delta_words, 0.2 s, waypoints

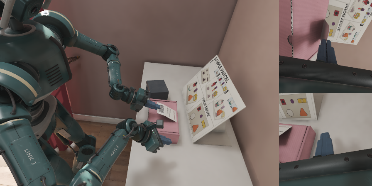R 146 632 451, 78 59 20, 25 0 -97, 0. L 118 636 650, 93 37 -6, 37 -93 -2, 0. Base. Camera 764, 3 65 76, 100 -5 0

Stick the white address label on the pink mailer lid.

R right 17 down 6 away 32 tipnear 1 ccw 8 tipleft 2 L left 9 down 21 away 1 open 1
